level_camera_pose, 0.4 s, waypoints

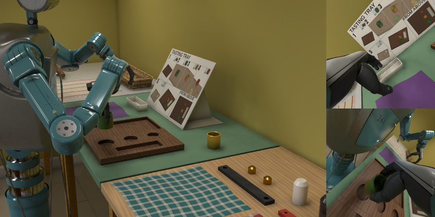R -221 478 1454, 0 100 1, -39 -1 92, 51, tips 14 10 124, 21 76 125, 4 76 125. L -199 468 1922, 0 100 0, -90 0 -43, 66, tips 15 -7 125, 21 -87 125, 4 -88 125. Base. Camera 1400, -1 30 96, 100 2 0
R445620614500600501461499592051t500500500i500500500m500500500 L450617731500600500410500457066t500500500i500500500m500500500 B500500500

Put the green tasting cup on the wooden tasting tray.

R445628614500600501461499592036t501520498i500488498m500493498 L459619745500600500412500453066i500499500
